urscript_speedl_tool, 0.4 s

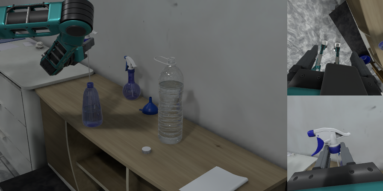R -211 383 1423, 43 -11 90, 90 1 -43, 31. L -627 399 1530, 0 100 0, 99 0 -14, 94. Camera 724, 0 39 92, 100 1 0

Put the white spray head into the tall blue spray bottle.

speedl(in_tool([-0.072, 0.000, -0.005, 0.00, 0.00, 0.00]), a=5) # right
rq_move(195) # right
speedl(in_tool([0.000, 0.000, 0.000, 0.00, 0.00, 0.00]), a=5) # left
rq_move(0) # left
